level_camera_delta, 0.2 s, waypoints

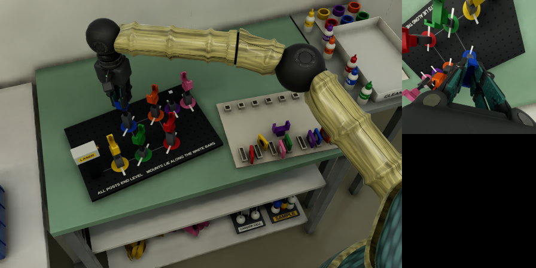R -243 895 772, 1 100 0, -95 1 32, 17. Camera 1849, -1 81 58, 100 1 0

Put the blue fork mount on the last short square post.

R498505500501499501495
